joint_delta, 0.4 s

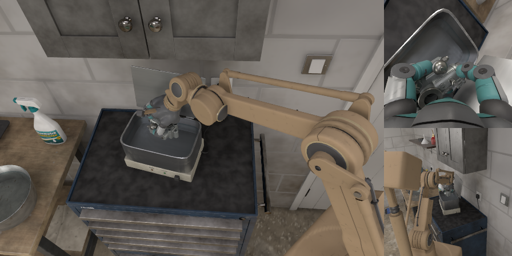R joints 86 37 112 17 63 40, 138 -728 213, 29 -44 -85, -67 -73 15, 53, tips 0 -40 118, 24 14 115, -37 21 120. Torso joints 197. Camera 422 -149 956, -37 -50 -78, -77 64 -5

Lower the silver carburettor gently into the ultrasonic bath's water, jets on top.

R500505509500500500485t500513495i491496495m524488488
